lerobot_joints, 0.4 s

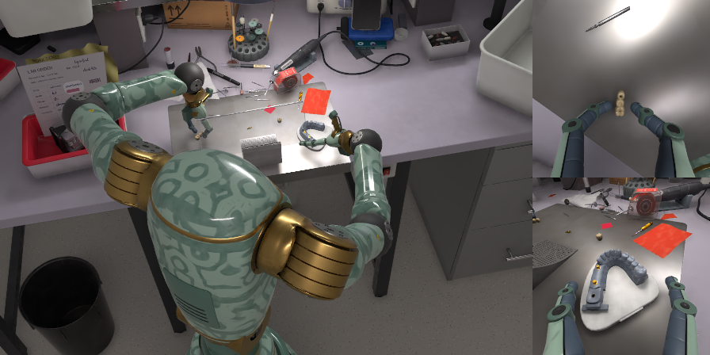R joints 47 4 -39 57 76 -48 30, 517 87 798, 30 81 -50, 94 -34 0, 83, tips 0 -50 96, 0 49 97. L joints 56 67 -65 92 -105 78 -70, 386 338 796, -1 0 -100, -5 -100 0, 18, tips 0 15 96, 0 -14 97. Torso joints 337. Camera -389 -401 1904, 51 37 -78, 52 -85 -6
{"right_j1.pos": 46.9, "right_j2.pos": 3.5, "right_j3.pos": -39.3, "right_j4.pos": 56.7, "right_j5.pos": 75.9, "right_j6.pos": -48.1, "right_j7.pos": 29.7, "right_grip.pos": 100, "right_thumb_x.pos": 0.0, "right_thumb_y.pos": -49.5, "right_thumb_z.pos": 96.4, "right_index_x.pos": 0.0, "right_index_y.pos": 49.0, "right_index_z.pos": 96.9, "left_j1.pos": 55.7, "left_j2.pos": 67.2, "left_j3.pos": -65.2, "left_j4.pos": 92.1, "left_j5.pos": -105.2, "left_j6.pos": 78.3, "left_j7.pos": -69.7, "left_grip.pos": 21, "left_thumb_x.pos": 0.0, "left_thumb_y.pos": 14.6, "left_thumb_z.pos": 96.0, "left_index_x.pos": 0.0, "left_index_y.pos": -14.1, "left_index_z.pos": 96.6, "t1.pos": 336.7}

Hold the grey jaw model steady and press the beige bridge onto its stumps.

{"right_j1.pos": 47.1, "right_j2.pos": 2.4, "right_j3.pos": -39.0, "right_j4.pos": 54.3, "right_j5.pos": 76.5, "right_j6.pos": -47.4, "right_j7.pos": 27.7, "right_grip.pos": 100, "right_thumb_x.pos": 0.0, "right_thumb_y.pos": -48.5, "right_thumb_z.pos": 96.4, "right_index_x.pos": 0.0, "right_index_y.pos": 48.0, "right_index_z.pos": 96.9, "left_j1.pos": 55.4, "left_j2.pos": 66.9, "left_j3.pos": -65.4, "left_j4.pos": 91.6, "left_j5.pos": -105.4, "left_j6.pos": 77.7, "left_j7.pos": -69.9, "left_grip.pos": 21, "left_thumb_x.pos": 0.0, "left_thumb_y.pos": 14.7, "left_thumb_z.pos": 95.9, "left_index_x.pos": 0.0, "left_index_y.pos": -13.1, "left_index_z.pos": 96.6, "t1.pos": 336.7}
